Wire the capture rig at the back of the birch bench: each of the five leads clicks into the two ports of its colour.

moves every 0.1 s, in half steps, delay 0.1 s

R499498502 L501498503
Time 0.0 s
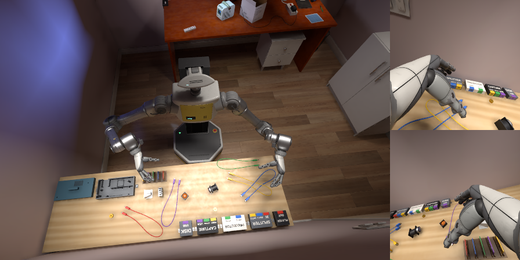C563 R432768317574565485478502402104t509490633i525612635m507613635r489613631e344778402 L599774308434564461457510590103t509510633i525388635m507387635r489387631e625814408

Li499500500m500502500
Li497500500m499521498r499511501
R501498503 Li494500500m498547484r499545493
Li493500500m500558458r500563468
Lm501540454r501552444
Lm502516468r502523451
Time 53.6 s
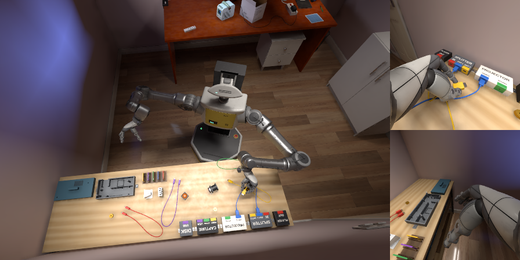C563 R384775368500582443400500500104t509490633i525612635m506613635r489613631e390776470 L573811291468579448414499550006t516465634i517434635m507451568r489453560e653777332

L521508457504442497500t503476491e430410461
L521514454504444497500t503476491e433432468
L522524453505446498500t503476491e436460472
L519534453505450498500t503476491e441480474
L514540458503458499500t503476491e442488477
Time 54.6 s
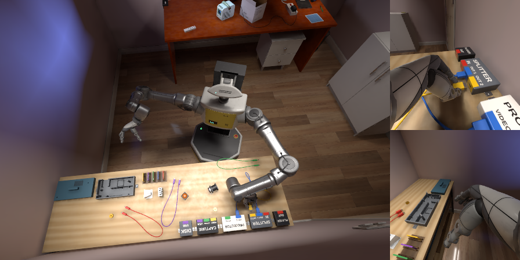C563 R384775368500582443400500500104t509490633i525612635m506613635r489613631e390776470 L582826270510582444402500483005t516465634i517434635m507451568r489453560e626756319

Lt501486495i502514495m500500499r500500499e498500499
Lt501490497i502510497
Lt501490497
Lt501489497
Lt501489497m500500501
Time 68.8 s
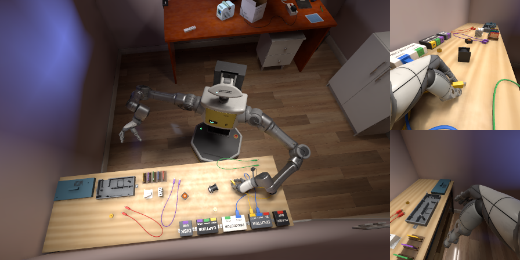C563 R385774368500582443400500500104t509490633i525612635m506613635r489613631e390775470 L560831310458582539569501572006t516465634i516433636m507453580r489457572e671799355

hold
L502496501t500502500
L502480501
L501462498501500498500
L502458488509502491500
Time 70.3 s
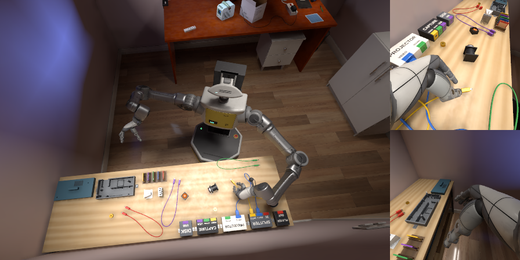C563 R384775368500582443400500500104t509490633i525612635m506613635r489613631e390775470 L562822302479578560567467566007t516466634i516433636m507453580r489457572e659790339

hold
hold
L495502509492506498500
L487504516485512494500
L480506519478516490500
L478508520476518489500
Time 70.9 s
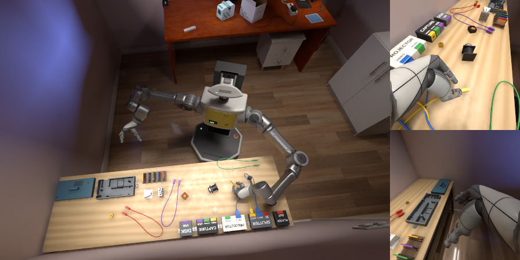C563 R384775368500582443400500500104t509490633i525612635m506613635r489613631e390775470 L560823304483581556569469565007t516466634i516433636m507453580r489457572e658789338

L480512519482514492500
L487518516491508495500
L493520508496502498500
L500518504
L508510507
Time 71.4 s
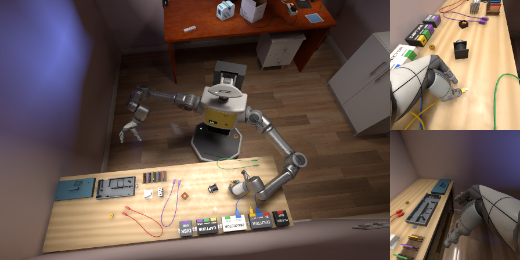C563 R384775368500582443400500500104t509490633i525612635m506613635r489613631e390775470 L556828307494589546574473562007t516466634i516433636m507453580r489457572e655789336

L513504509
L516506513
L517508511t500502501
L515508510
L511508508499500502500
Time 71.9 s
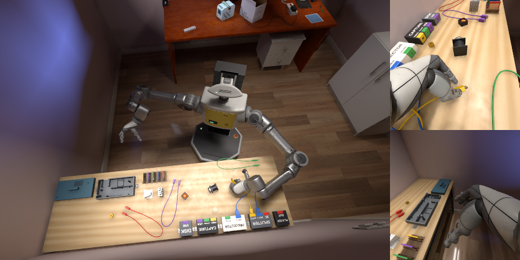C563 R384775368500582443400500500104t509490633i525612635m506613635r489613631e390775470 L559829309494589546574473562008t516468634i516433636m507453580r489457572e658789338

L510508508497500505500t501497500
L511504508492500510500
L512502511487500516500
L512502511482500520500
L510504510480500523500
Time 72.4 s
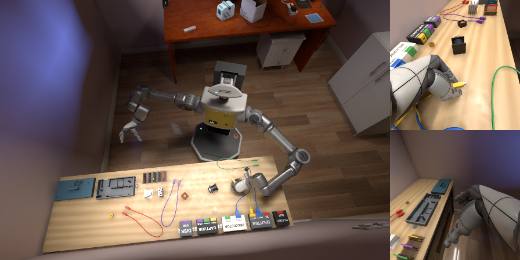C563 R384775368500582443400500500104t509490633i525612635m506613635r489613631e390775470 L561831311488591541575481563007t516466635i516433636m507453580r489457572e664790343

L507504508482500524500t500500499e521578553
L504502505489500517500e493618542
L506502501e477608526
L504502500e480562512
Le490522501
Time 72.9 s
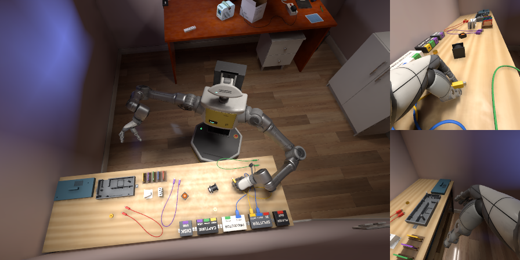C563 R384774368500582443400500500104t509490633i525612635m506613635r489613631e390775470 L562831312474592529577502564007t516466634i516433636m507453580r489457572e667809354

hold
Lt500501501
hold
Le508482498
Le514466496
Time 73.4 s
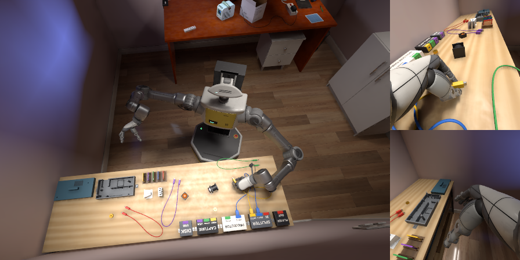C563 R384775368500582443400500500104t509490633i525612635m506613635r489613631e390775470 L562831312474592529577501564006t516465634i516433636m507453580r489457572e666811355

Lt500502501
Lt500502501e505488498
Lt500503501
hold
Lt499503500
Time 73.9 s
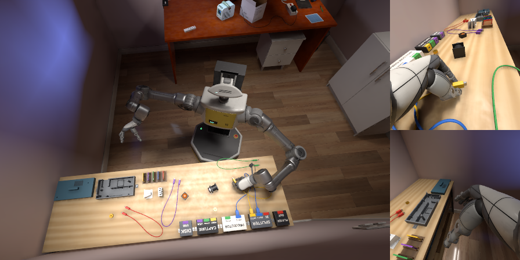C563 R384775368500582443400500500104t509490633i525612635m506613635r489613631e390775470 L562831312474592529577501564006t516465635i516433636m507453580r489457572e668806354

hold
Lt500497500i500503500
L499500502497498501500t501496500i501506500
Lt501495500i501506500
Lt501494500i501507500
Lt501495498i501505498
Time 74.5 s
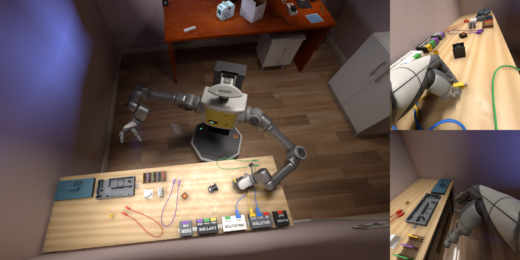C563 R384775368500582443400500500104t509490633i525612635m506613635r489613631e390775470 L562831312474592528576502565002t516463635i517437636m507453580r489457572e668806354

L499496502t501489496i502511495m500500497r500500497
L499490502t502483494i503516493
L500480500t501486495i502513495m500500496r500500497
L498472495500498500500t501492498i501508498m500500497r500500497
L493472484499488502500t500493498i500507498m500500497r500500497
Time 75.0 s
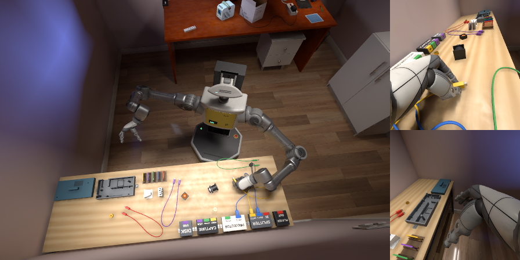C563 R384775368500582443400500500104t509490633i525612635m506613635r489613631e390775470 L562829312474592528576502565000t517462634i518439635m507453577r489457568e668805354

L490480476499474502500t501493498m500500497r500500497
L489488471500462500500t501492498m500500497r500500497
L489494471500456500500m500500497r500499497
L488498473500454500500t501491497i502509497m500500497r500499497
L488500475500452500500t501489496i502511496m500500497
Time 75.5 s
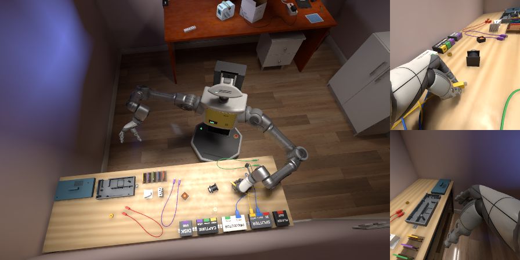C563 R384775368500582443400500500104t509490633i525612635m506613635r489613631e390775470 L559825304466592519554502584000t516462634i517438636m507453572r489456563e667800350

L488498475498452499500t501487496i502512495m500500497r500499498
L488498475498452499500t501486496i502514495m500499497
L487498474500452500500t501484495i502515494r500499499e463516468
L487498474500452500500t502483494i503516494r500499499e456518464
L486498472498452499500t502483494e449518460
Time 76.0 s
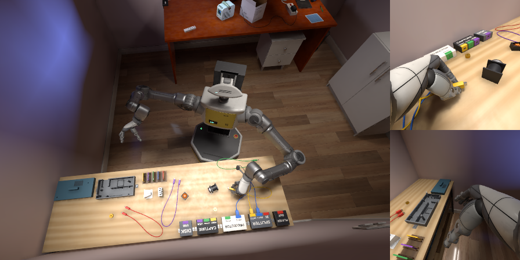C563 R384775368500582443400500500104t509490633i525612635m506613635r489613631e390775470 L555825296461592503512502599000t517461634i517439635m507451568r489454561e661801344

L485500473498456499500t502484494
L485508473500462500500t501484494
L487518477500472500500t501484494
L492524486t501484494
L498524495499496497500t501487496i501513495
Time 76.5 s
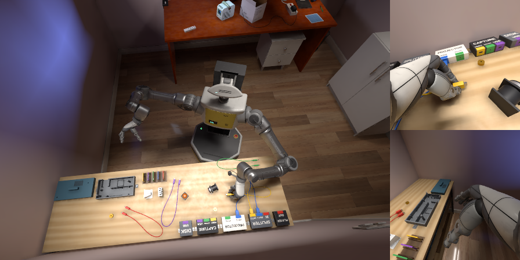C563 R384775368500582443400500500104t509490633i525612635m506613635r489613631e390775470 L551828288462592490479502598000t517461634i518439635m507451568r489454560e649805336

L503518499t501493498i501508497
L502510501
Lt501493498i501507498
Lm500500501r500500501
hold
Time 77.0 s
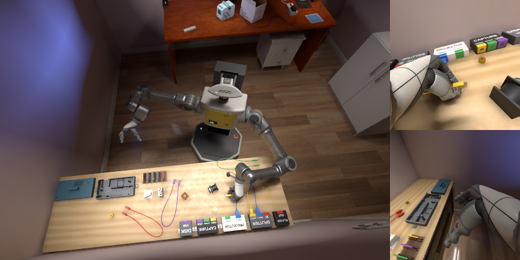C563 R384775368500582443400500500104t509490633i525612635m506613635r489613631e390775470 L551831288463592489478502598001t517462634i517438636m507451568r489454560e647807336

hold
hold
Le511464492
Le518430485
L502498501t501492498i502510497e514422483
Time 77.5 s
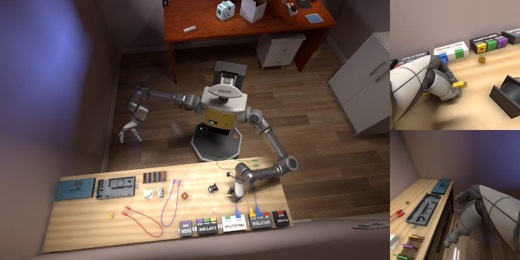C563 R384774368500582443400500500104t509490633i525612635m506613635r489613631e390775470 L551831288463592489478503598001t517462634i517438636m507452569r489454561e648804335

Lt501490497i502511496e511420483
Lt501493498i501508497m500500499r500500499e506422485
Li501508497e504432489
Lt501493498
Lt501493498r500500501
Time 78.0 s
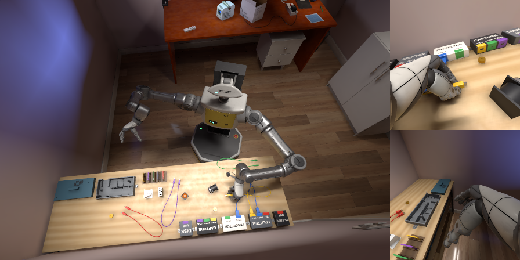C563 R384775368500582443400500500104t509490633i525612635m506613635r489613631e390775470 L551831288463592489478503598001t517462634i517438635m507451568r489454560e651784331

Li501508498m500500501
hold
hold
L502496501502500501500t501496499i501505499
L502494501502502501500t500499500i500501500
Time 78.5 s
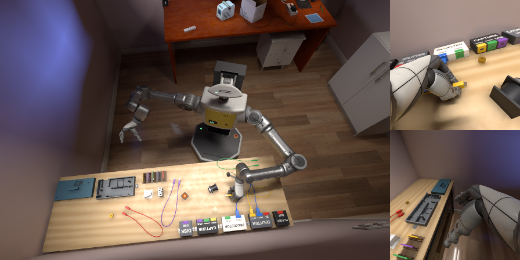C563 R384775368500582443400500500104t509490633i525612635m506613635r489613631e390775470 L551831288463592490478502598001t517462634i517438636m507452569r489454561e651782331

Lt500501500i500500499m500500499
Li500499500
L502492501t500501500i500499500
L502482501i500499500
L506472501501500503500t500503500i500497500
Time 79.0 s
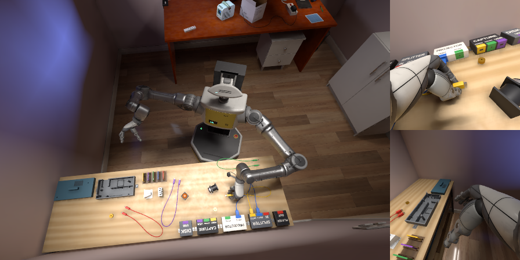C563 R384775368500582443400500500104t509490633i525612635m506613635r489613631e390775470 L551830288462592491479501598003t516464634i517436636m507451568r489454561e651782331

L512466502506500506500
L520474502518500517500m500500502r500501502
L524484502528500527500m500501505r500502505
L525492500530500528500i499499499m500501504r500502507
L522494498525500525500m500501507r500501506
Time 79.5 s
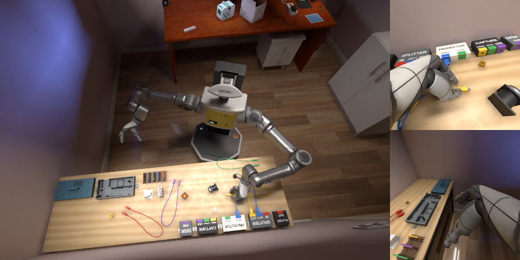C563 R384775368500582443400500500104t509490633i525612635m506613635r489613631e390776470 L554824289450587504480484597007t516466634i517433636m507452571r489455565e657778335

L516496500519498520500m500500505r500501505
L513496501515498515500m499499504
L510498503509500509500m499500502
L508498502506500506500m500500502
Lm500500502
